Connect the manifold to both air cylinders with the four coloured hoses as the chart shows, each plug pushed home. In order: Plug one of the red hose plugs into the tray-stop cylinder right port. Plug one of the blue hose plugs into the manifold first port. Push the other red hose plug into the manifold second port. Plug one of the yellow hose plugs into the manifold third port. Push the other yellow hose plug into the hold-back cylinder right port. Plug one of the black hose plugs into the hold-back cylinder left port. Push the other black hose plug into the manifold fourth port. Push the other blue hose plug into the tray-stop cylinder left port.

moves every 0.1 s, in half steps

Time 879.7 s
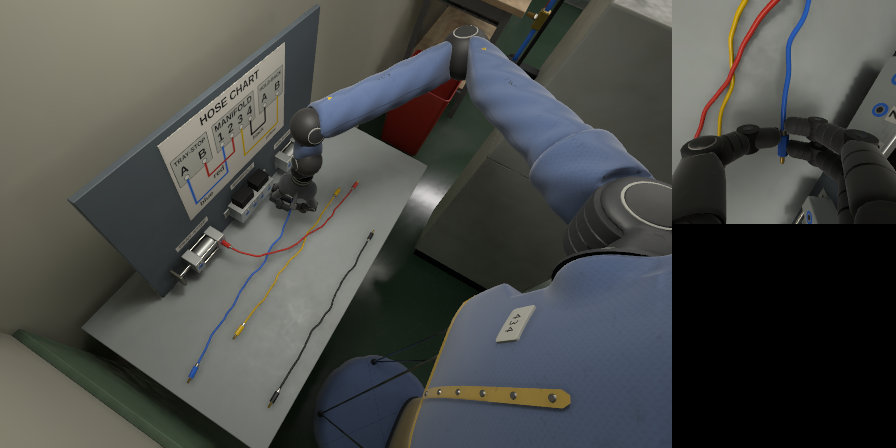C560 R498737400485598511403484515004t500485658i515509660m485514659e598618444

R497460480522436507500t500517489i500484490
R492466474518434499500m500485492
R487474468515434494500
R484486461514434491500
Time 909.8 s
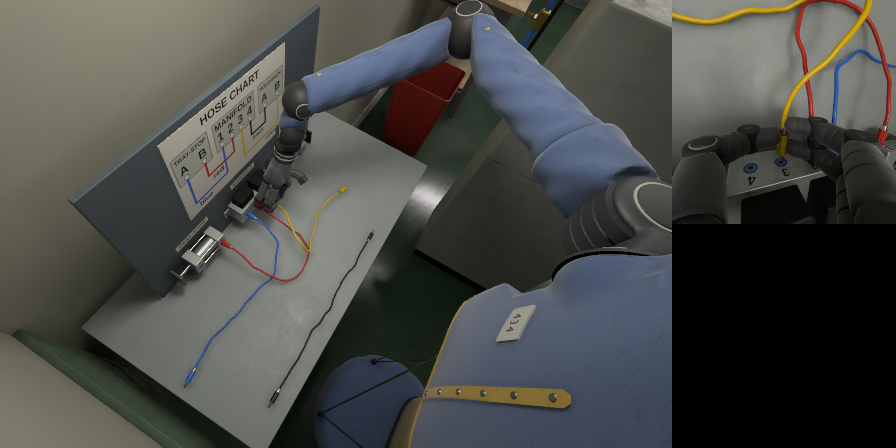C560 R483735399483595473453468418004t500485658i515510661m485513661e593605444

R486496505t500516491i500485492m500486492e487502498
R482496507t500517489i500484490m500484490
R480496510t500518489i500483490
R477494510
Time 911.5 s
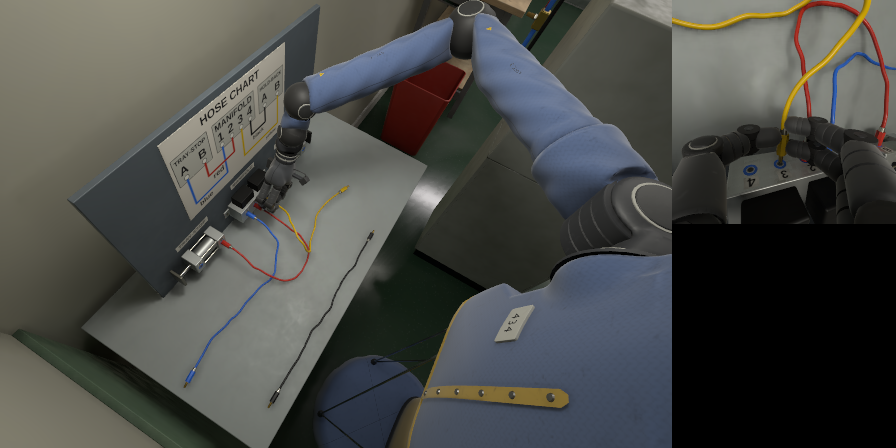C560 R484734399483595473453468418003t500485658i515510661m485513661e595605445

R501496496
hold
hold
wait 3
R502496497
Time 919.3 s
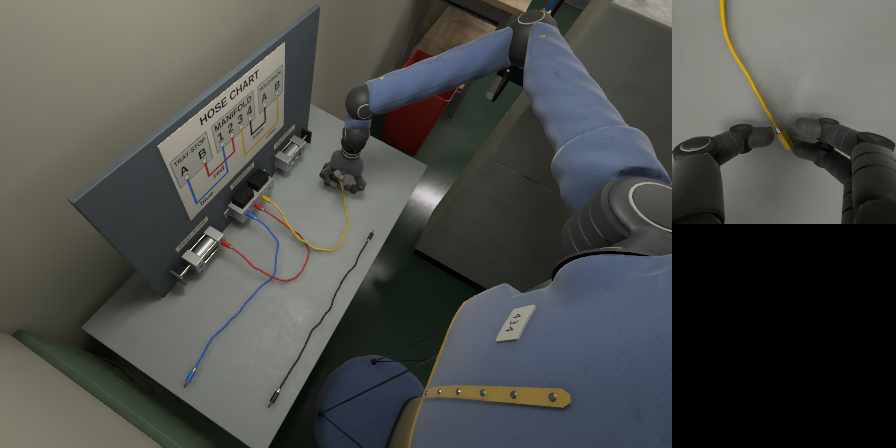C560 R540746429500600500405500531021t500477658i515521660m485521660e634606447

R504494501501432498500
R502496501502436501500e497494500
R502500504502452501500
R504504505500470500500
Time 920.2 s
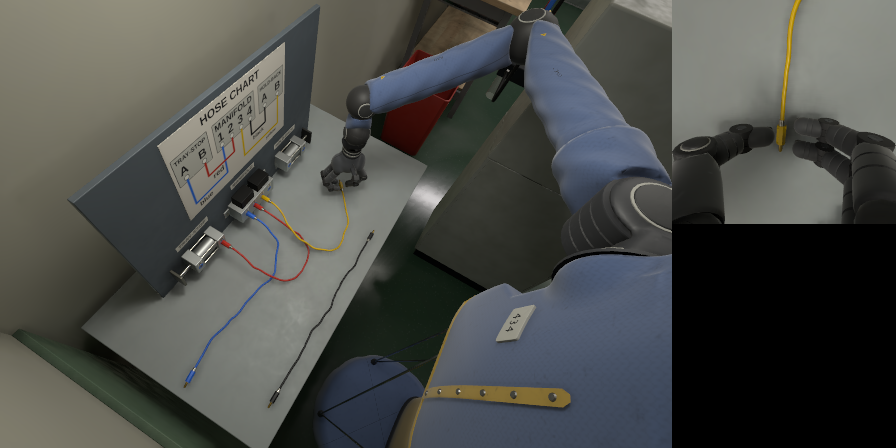C560 R541746431500600500402500480021t500477658i515521660m485521660e634605447

R502514497500502500500
R502518497
R501518498
R501516498
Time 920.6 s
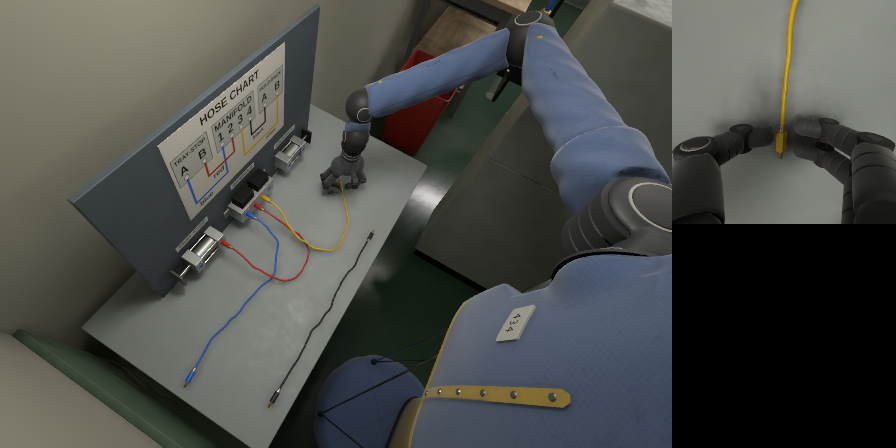C560 R541750431500600500402500481021t500477658i515521660m485521660e632607447

R501512498t500504500i500496500m500496500
R500506497i500495500
Rm500496500
Rt500503501i500496501m500496501
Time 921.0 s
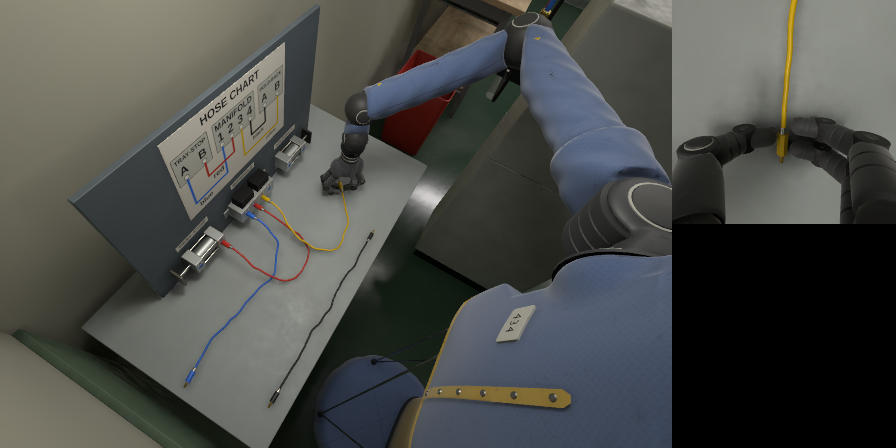C560 R541752431500600500402500481014t500481658i515517660m485518659e632608447

Rt500503501i500496501m500496501
Ri500495501m500496501
R502502497t500499500i500495500m500499500
Ri500495500m500501500
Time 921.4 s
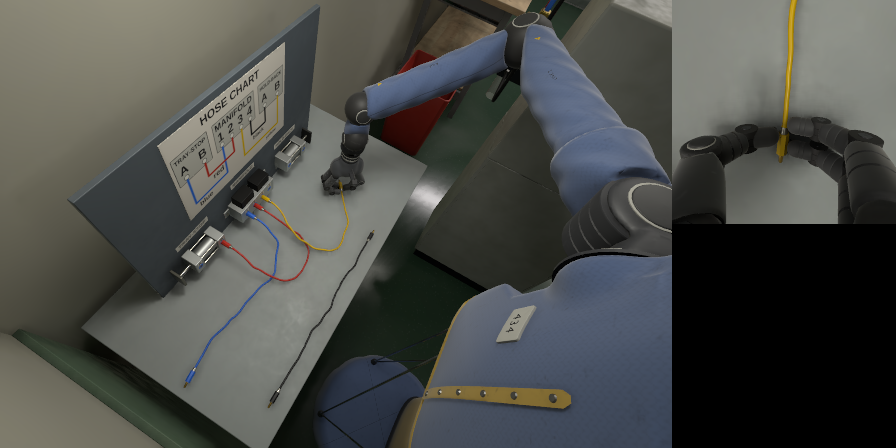C560 R541752431500600500402500481008t500483659i515512660m485515660e632608447

Rt500502499i500497499m500497499
Rt500510495i500493496m500492496
Rt500516491i500489493m500487493
Rt500518490i500486492m500485493
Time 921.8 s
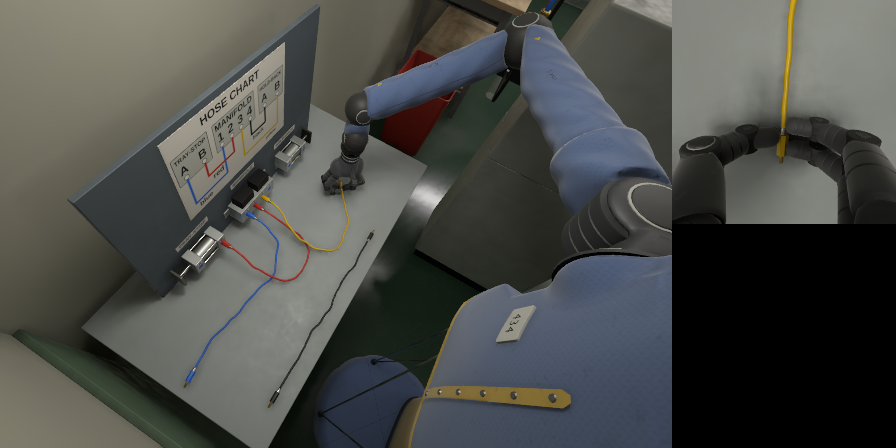C560 R541752431500600500402500481005t500484657i515511659m485514659e632608447

R502496497m500486493
R502476497500498500500
R502454497503494502500t500515492i500487493e517478500
R502430494520482510500t500512494i500489495m500488495
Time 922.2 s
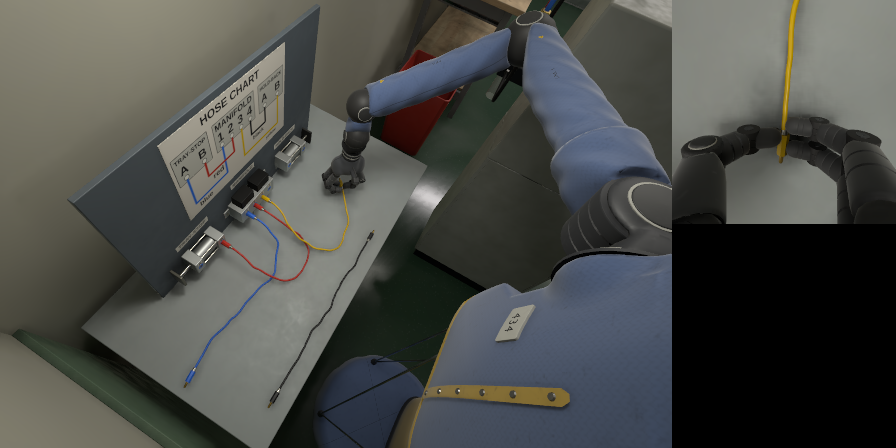C560 R542748431499600501402499479004t500485657i515511660m485513660e634606447

R499418494534468518500t500511494m500489495
R490416503536456515500t500512493i500488493m500488494
R477428518531448508500t500515491i500486492m500486492
R453462540518440499500t500516490i500485491m500484491
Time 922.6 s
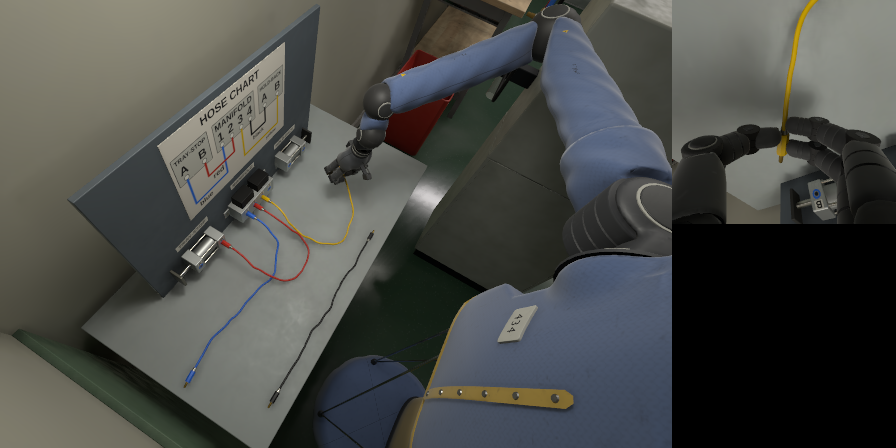C560 R539731433485597521414498450004t500485658i515511661m485513660e644601446

R438498556503438492500t500517490i500484491
R438514556476446495500e483512502
R452514547456456499500e493526500
R460508540448464503500e477530500
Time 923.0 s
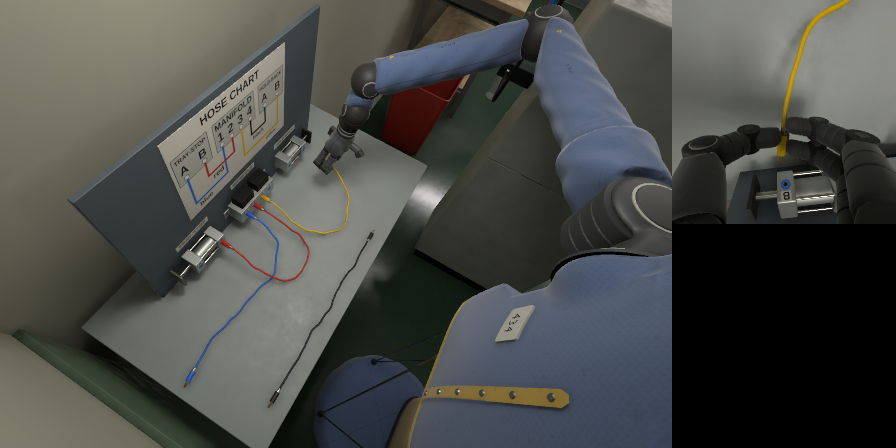C560 R527734444484599501439491421004t500486658i515511661m485513660e640603446

R458504536449470504500
R456502529466482505500
R462502521488492503500
R477498510t500516491i500485491m500485492
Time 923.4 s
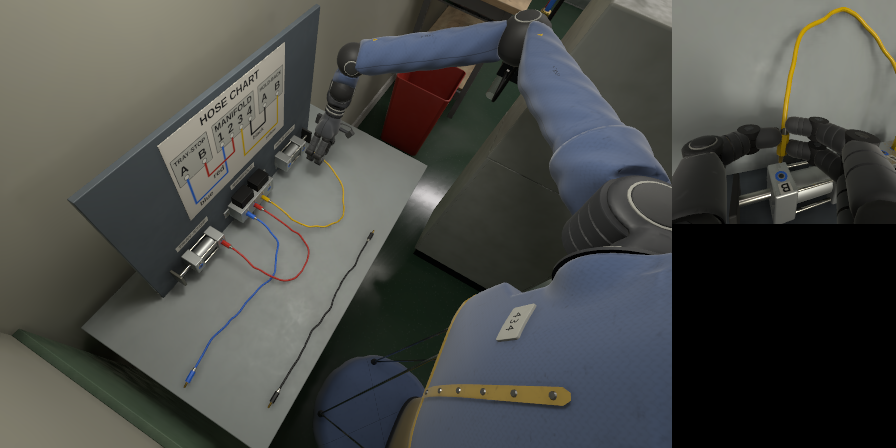C560 R518735450483595474452469418004t500486658i515511661m485513660e629607447

Rt500513493i500488493m500488494
Rt500512494
Rt500512493
hold
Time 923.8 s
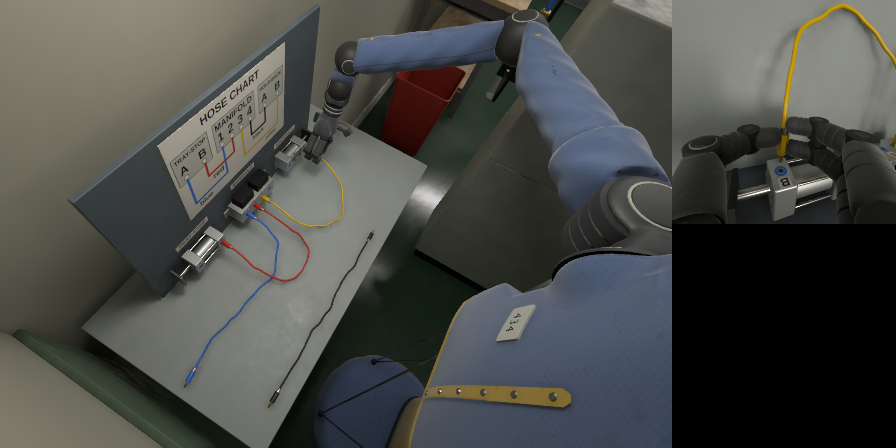C560 R517735451483595474453469418004t500485658i515511661m485513661e628607447

hold
R500498497
R501498498
hold
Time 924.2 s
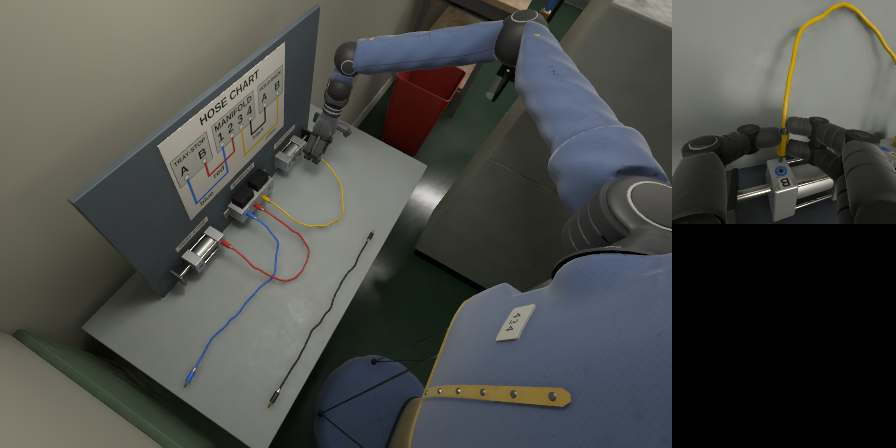C560 R517736451483595474452469418004t500485658i515511661m485513661e628607447

hold
hold
R498496496
R494496498
R492494501
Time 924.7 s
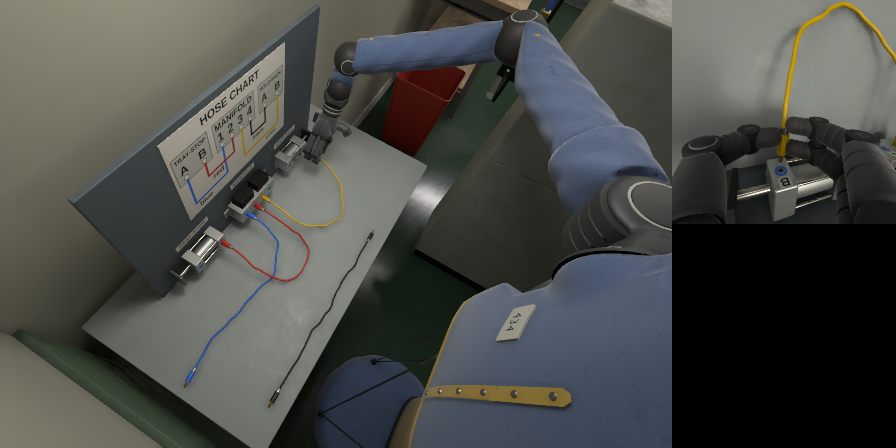C560 R516735451483595474452469418004t500485658i515511661m485513661e628607447

R490494503
R490494503
R492496501500500500500
R492496501
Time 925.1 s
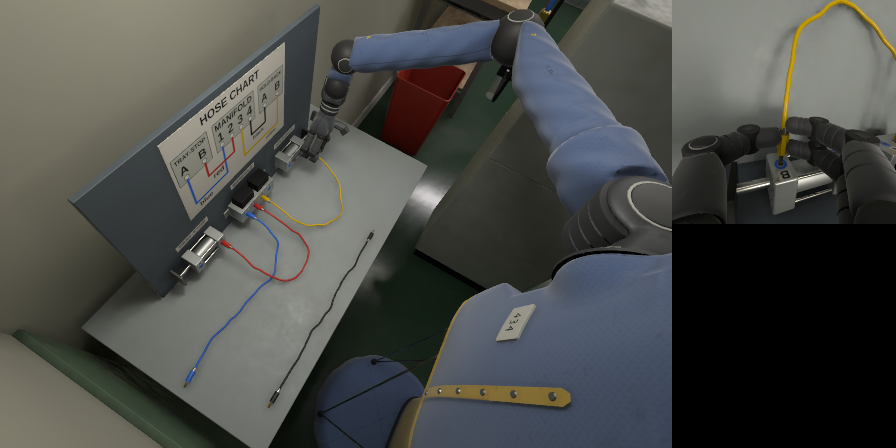C560 R514735452483595474452469418004t500485658i515511661m485513661e626607447

R492496501
R492496501
R492496501
R490498503t500514492i500487492m500486493
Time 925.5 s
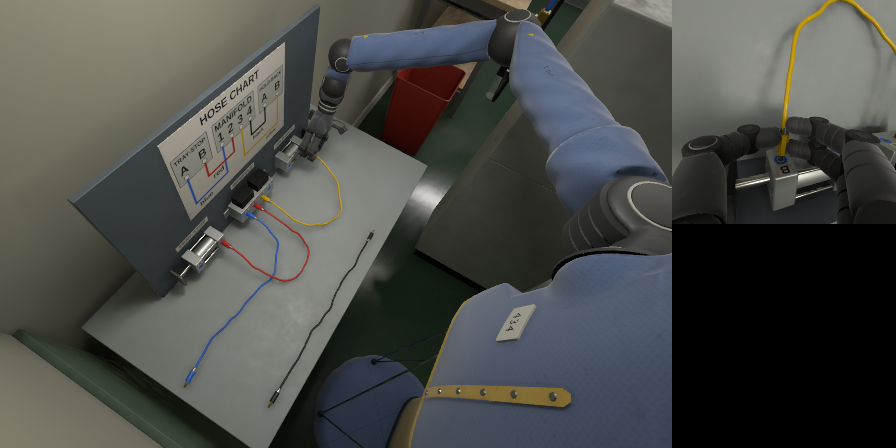C560 R513735453483595474452469418004t500485658i515511661m485513661e624607447

R489498504t500516491i500485491m500485492
R488496506t500517489i500484490m500484490
R489496504
R486496505
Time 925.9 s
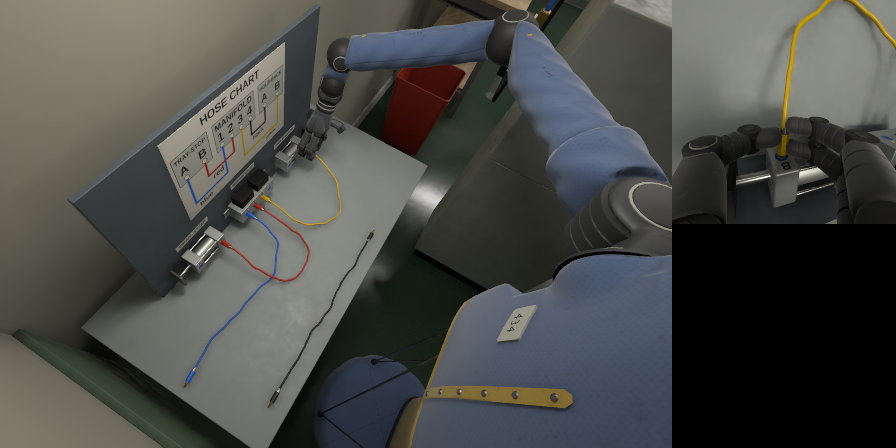C560 R512735454483595474452469418004t500486657i515511661m485513661e622608447

R485496506
R482496507
R480496507
R482496507
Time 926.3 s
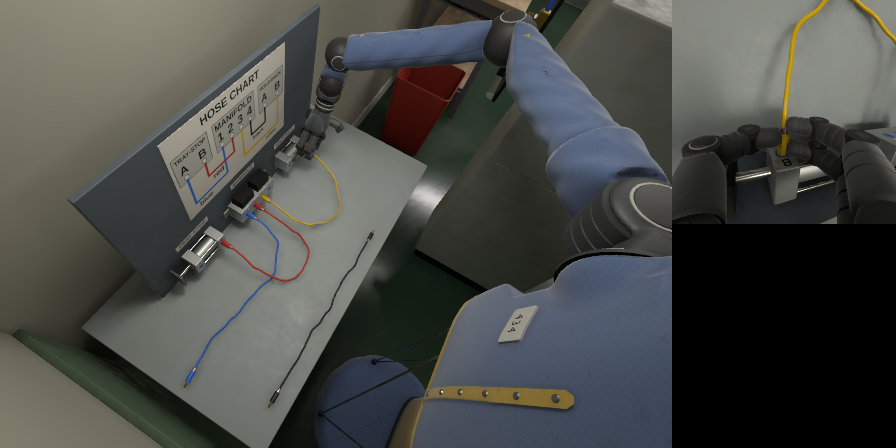C560 R511735454483595474452469418004t500486657i515511661m485513660e621608447

R480496507
R500498497
R500496497
hold
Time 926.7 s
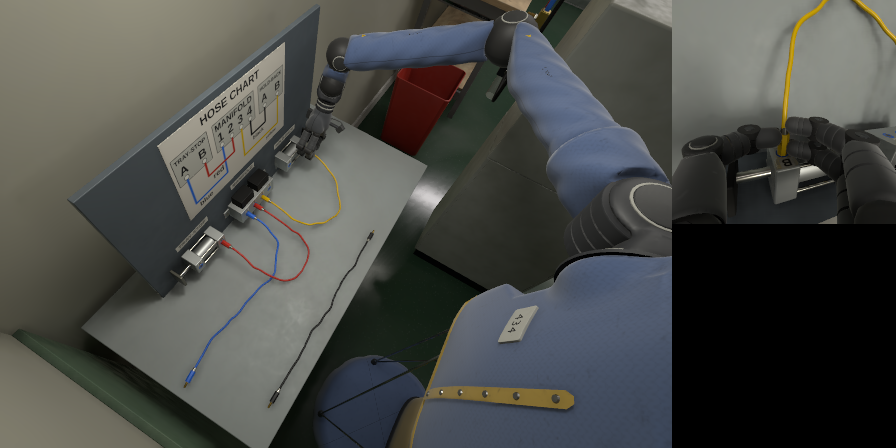C560 R511735454483595474453469418004t500486657i515511661m485514660e621608447

hold
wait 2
Rt500517490
R498496496t500514492i500487492m500486493
R501496496t500505497i500497496m500495496
